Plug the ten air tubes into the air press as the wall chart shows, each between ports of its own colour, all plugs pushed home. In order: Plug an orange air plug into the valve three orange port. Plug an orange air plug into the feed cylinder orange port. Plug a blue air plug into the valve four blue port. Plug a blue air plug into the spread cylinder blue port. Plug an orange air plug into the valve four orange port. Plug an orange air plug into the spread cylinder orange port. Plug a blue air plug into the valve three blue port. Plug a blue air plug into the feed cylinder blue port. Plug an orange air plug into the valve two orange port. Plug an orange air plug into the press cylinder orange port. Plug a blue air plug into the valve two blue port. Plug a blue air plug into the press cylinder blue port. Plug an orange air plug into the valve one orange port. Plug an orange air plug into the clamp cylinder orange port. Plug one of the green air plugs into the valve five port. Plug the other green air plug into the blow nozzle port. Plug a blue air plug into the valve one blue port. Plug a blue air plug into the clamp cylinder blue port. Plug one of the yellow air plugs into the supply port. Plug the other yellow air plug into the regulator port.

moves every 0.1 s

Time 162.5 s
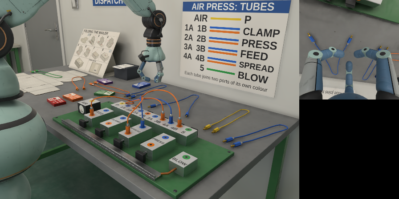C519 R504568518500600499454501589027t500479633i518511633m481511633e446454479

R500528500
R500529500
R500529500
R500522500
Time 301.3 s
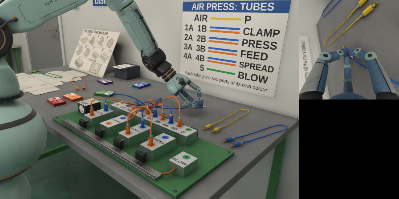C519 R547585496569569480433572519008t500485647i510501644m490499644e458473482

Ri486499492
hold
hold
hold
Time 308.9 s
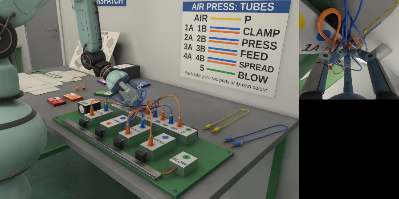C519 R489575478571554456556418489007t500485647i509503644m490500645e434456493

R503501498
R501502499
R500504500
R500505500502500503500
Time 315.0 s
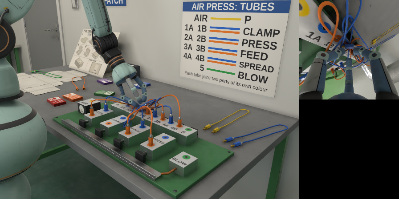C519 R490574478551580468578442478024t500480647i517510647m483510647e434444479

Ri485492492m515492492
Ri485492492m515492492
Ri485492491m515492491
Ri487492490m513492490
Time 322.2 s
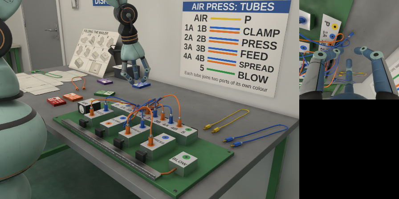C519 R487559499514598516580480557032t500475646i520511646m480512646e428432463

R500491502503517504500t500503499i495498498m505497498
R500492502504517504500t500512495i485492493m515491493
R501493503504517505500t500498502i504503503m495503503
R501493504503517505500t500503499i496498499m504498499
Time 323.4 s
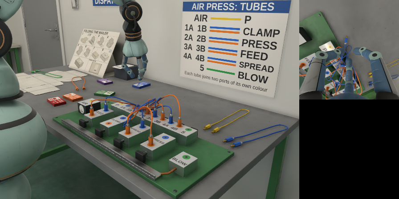C519 R488557505508598521598497480027t500478647i518510647m481511647e429433464

R501507501502517505500
R500507501502517505500
R500507501503518505500
R500507501503517505500
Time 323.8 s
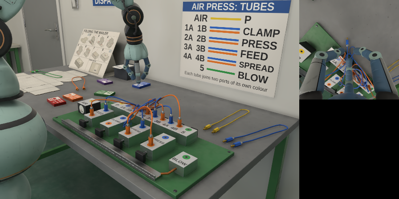C519 R488560506506597522589505454027t500478647i518510647m481511647e432435464

R500507501502517505500
R501507501502517505500
R501507500502517505500
R500508500501517505500
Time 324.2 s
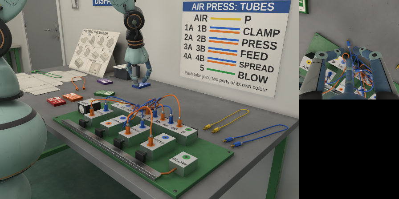C519 R488563506504597524573514433027t500478647i518510647m481511647e434437465

R500508501501517505500
R500507501502517505500
R500507500502517506500
R500508500502517506500
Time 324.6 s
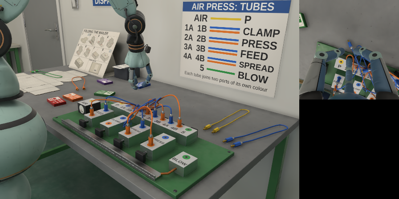C519 R488567506502597525551521417027t500478647i518510647m481511647e437439466

R500508500501517506500
R499509500501517506500
R500509500501517505500
R500509499501517505500
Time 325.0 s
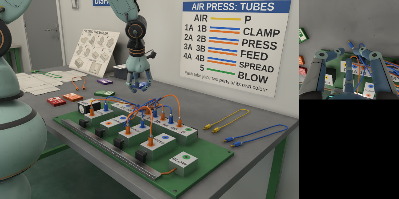C519 R488570506500596527526526407027t500478647i518510647m481511647e440441467

R500509499501517506500
R500511500501515506500
R500517500501510504500
R500520500501505502500
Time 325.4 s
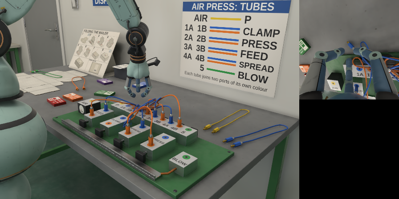C519 R488577506498596528506528404027t500478647i518510647m481511647e443445468

R500513500500502500500
R500504500
R500500500500500500500
hold
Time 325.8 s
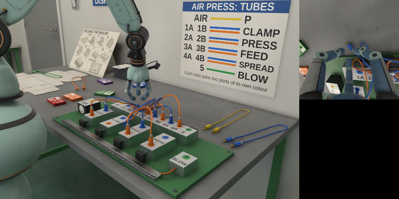C519 R488579506498596528505528404027t500478647i518510647m481511647e445447469

R500502500
R500508502
R500515504500501500500
R500517504
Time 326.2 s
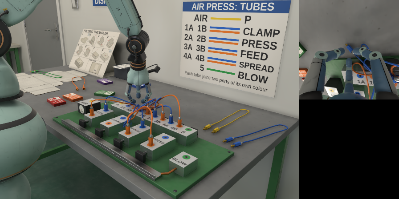C519 R488584507499596528504528404027t500478647i518510647m481511647e447449470

R500515503500501500500
R500512503
R500510502
R499508501
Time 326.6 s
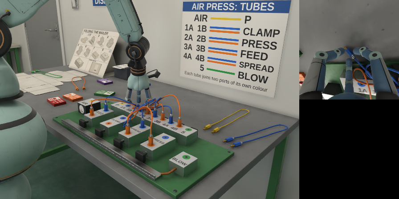C519 R488589508499596528503528404027t500478647i518510647m481511647e450453473

R499506501
R500503501
hold
hold
Rt500502500i493496501m505497500
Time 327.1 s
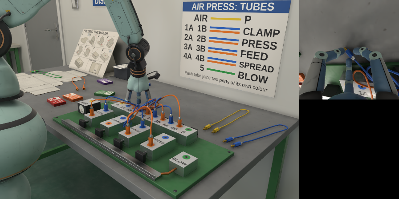C519 R488590509499596528503528404027t500478647i518510647m481511647e450454473

Ri487492494
Rt500502500i486492493m513492494
Ri485492491m514492492
Ri485493490m515493491
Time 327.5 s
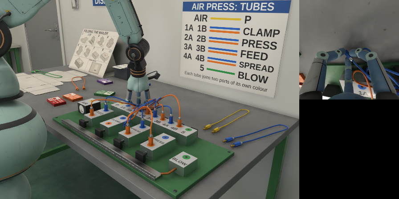C519 R488590509499596528503528404014t500480647i510502643m486505645e450454473

Ri484496490m516495491
Rt500501500m518498491
Ri485498492
Rt500502500
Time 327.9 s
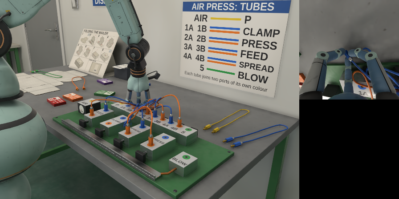C519 R488590509499596528503528404013t500480647i509501642m487505645e450454473

Rt500503500
hold
hold
R500494500
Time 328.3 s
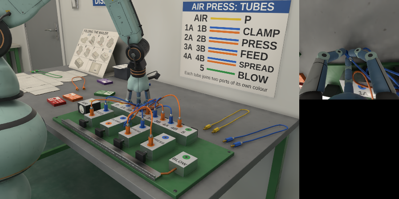C519 R488590509499596528503528404012t500482647i509501643m487505645e450454473

R500487500
R500481500
R500479500
R500486500
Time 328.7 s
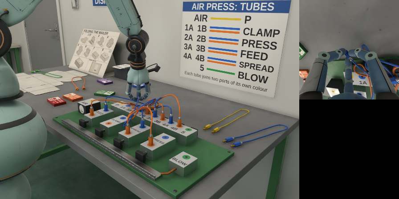C519 R488581509499596528503528404012t500482647i509501643m487505645e447449471

hold
hold
hold
Rt500499499i489498496m510497499
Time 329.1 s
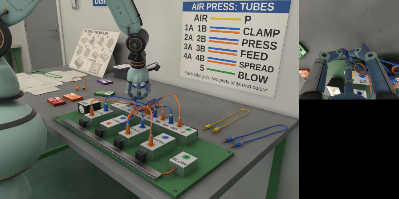C519 R488581509499596528503528404012t500482647i509501643m487505645e446448471

Rt500498498i485495490m515494491
Rt500497498
Ri485496490
Rt500500499i485499492m515496492
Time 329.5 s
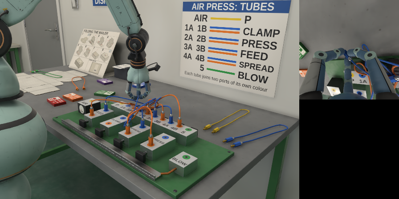C519 R488581509499596528503528404014t500478645i509498641m487503644e446448471

Rt500503501m515497493
Rt500506501
hold
hold
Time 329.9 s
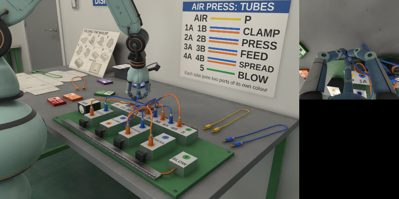C519 R488581509499596528503528404012t500481647i509499642m486503645e446448471

Rt500500499
Rt500499499
Rt500498498
hold
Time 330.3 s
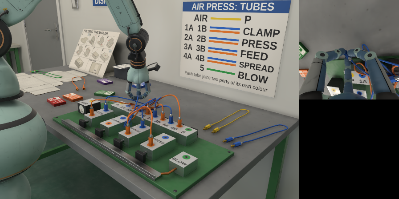C519 R488581509499596528503528404013t500480646i509499642m486503645e446448471

R500498500t500501499
R500489499501500498500t500503500
R500479497502501497500
R499468496502503496500
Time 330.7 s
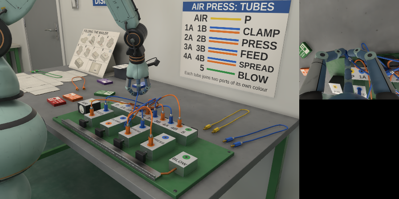C519 R488575508502595530503530405012t500481646i509499642m486503645e443445469

R499460495503505494500
R499453495504507492500
R499450496505507492500
R499449497506507492500
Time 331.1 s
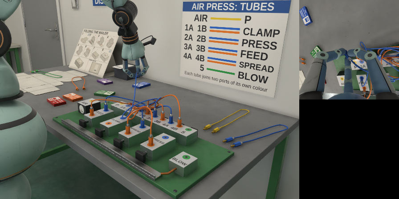C519 R488553506517592536497537407012t500481646i509499642m486503645e428432461

R499450496506507491500
R499450497506507490500
R499449497507507490500
R499450498508507490500
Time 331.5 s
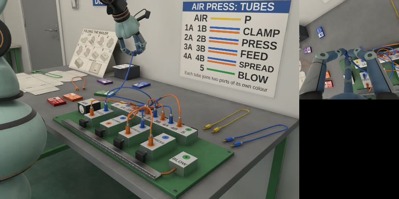C519 R488530505535584542494547412012t500481646i509499642m486503645e409422451

R500450498508508490500
R499450498508507490500
R499449498509507490500
R499450498510507490500
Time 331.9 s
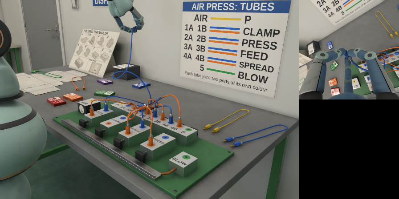C519 R488507504552571548493560420012t500481646i509499642m486503645e391418442

R500450499510507490500
R500450500510506491500
R499449501511506491500
R497449505511505492500
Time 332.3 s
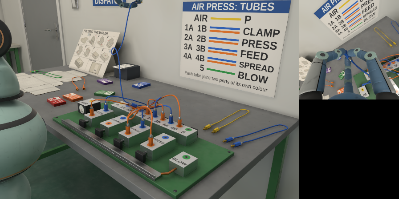C519 R488484504565554553495573432012t500481646i509499642m486503645e377419434

R495451510511503492500
R492454519512501494500
R490458526512499496500
R487466534511497498500
